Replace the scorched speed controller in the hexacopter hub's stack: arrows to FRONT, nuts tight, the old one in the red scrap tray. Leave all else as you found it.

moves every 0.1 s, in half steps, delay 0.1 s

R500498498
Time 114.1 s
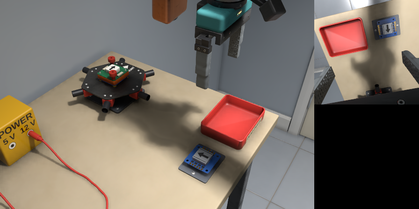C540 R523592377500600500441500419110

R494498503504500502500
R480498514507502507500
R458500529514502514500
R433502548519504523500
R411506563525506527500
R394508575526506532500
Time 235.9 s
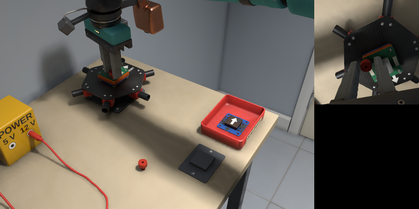C540 R468616411500600500420500560025

R500498498500344500500
R500498498500344502500
R502498498500344502500
R502498498500344502500
R502498498500344500500
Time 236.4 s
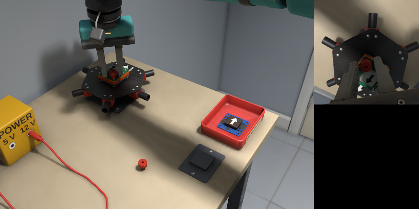C540 R468616411500600500407500463025

R502496498500344500500
R500496498500344500500
R500496500500344502500
R500498500500344502500
R502498500500344502500
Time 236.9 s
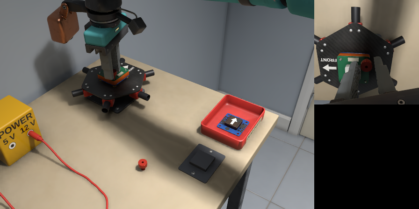C540 R468616411500600500485500401025

R502498498500344500500
R502496498500344500500
R502496498500342500500
R500498498500342500500
R500498498500344500500
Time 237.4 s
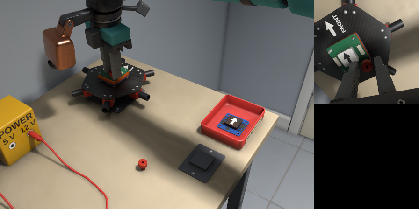C540 R468616411500600500577500437025

R500498498500344500500
R500498498500344500500
R502498500500344500500
R502498500500352498500
R502498500500390498500
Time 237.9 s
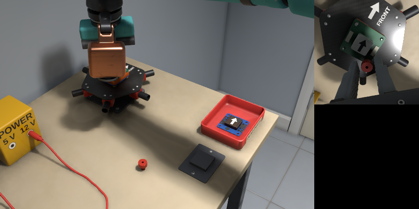C540 R468616411500600500594500533025

R500496498500434498500
hold
R500496498500490500475
hold
R502498498
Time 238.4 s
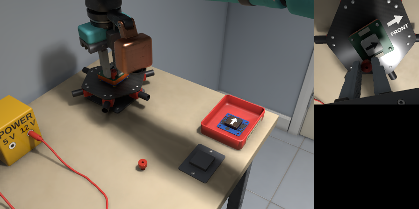C540 R468616411500600500581500559017

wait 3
R502498498500548500500
R502498498500594500500
R502498498500634500500
R502498498500648500500
R500498498500654500500
